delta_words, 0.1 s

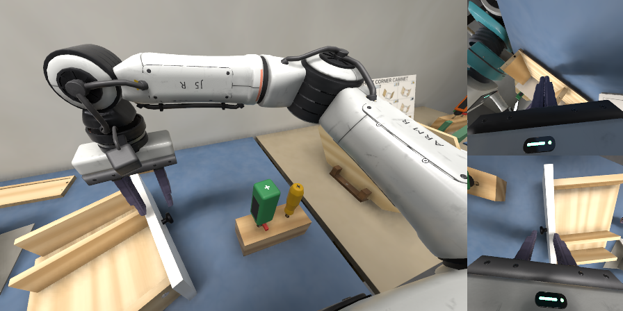R -173 304 199, -4 100 1, -91 -4 -42, 44. L -432 420 7, 86 45 24, -50 71 49, 0. Base. Camera 468, 0 64 77, 100 0 0

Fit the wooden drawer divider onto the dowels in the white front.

R left 2 near 20 ccw 8 tipright 3 L right 0 open 5 B500500500
